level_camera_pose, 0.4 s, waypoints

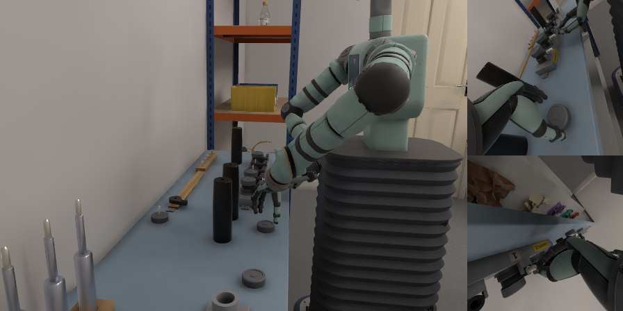R 148 393 1195, -99 -1 13, -12 42 -90, 0, tips 12 36 103, 18 46 105, 3 46 104. L 96 406 927, 0 100 0, 52 0 -85, 64, tips 13 -2 105, 18 -77 106, 3 -79 105. Base. Camera 451, 0 25 97, 100 -1 0
R537598549401499513488542410000t500500500i500500500m500500500 L524602482500600500552500415064t500500500i500500500m500500500 B500500500

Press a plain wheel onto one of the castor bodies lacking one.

R535589555408511538463516408033t500480502i499516500m500516501 L524609482500600500552500415029t500483500i500514500m500519500
